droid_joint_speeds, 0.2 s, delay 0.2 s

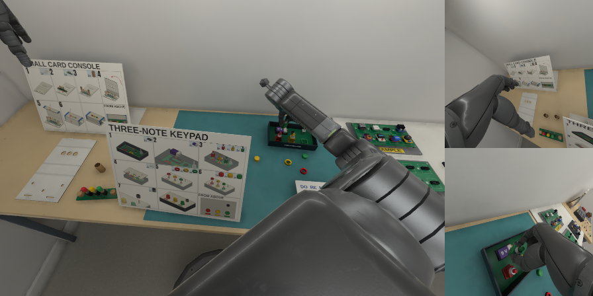R joints 8 53 -2 92 16 -102 94, 366 -591 79, 1 0 -100, -12 -99 0, 5, tips 17 33 124, 16 61 125, 7 45 62, -10 43 56, -22 42 51. L joints 88 1 -33 65 27 -109 31, 602 59 467, 0 0 -100, -100 0 0, 96, tips 15 12 123, 21 -106 124, 4 -106 125, -13 -107 122, -28 -104 102. Torso joints 361. Base. Head -35 52. Camera 56 -46 643, 50 -35 -80, -57 -82 0

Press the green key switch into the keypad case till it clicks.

[-0.23, -0.04, 0.36, -0.05, 0.00, -0.28, 0.36, 1.00, 0.000, 0.000, 0.000, 0.000, 0.000, 0.000, 0.000, 0.000, 0.000, 0.000, 0.000, 0.000, 0.000, 0.000, 0.000, 0.00, 0.00, 0.00, 0.00, 0.00, 0.00, 0.00, 0.00, 0.000, 0.000, 0.000, 0.000, 0.000, 0.000, 0.000, 0.000, 0.000, 0.000, 0.000, 0.000, 0.000, 0.000, 0.000, 0.000, 0.000, 0.000, 0.00, 0.00, 0.00]
